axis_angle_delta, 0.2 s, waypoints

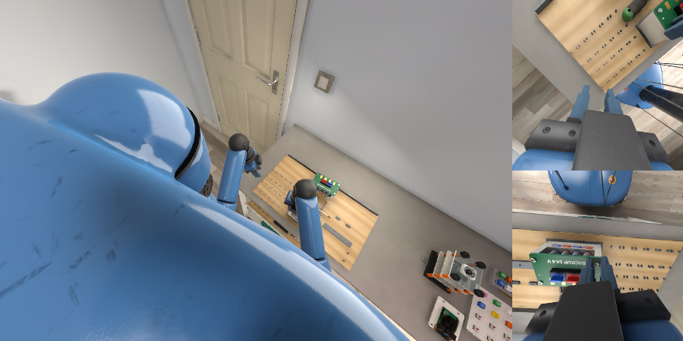R 362 65 96, 0 0 -100, -26 97 0, 15. L 377 293 155, 20 -26 -95, -78 -62 0, 30. Base. Camera 79 43 874, 36 32 -88, 66 -75 0

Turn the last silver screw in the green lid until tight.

right position: 0.0 0.0 0.0; rotation: 0.00 0.00 1.00 17.0; gripper: 0.0
left position: 0.0 0.0 0.0
base: 0.0 0.0 0.0
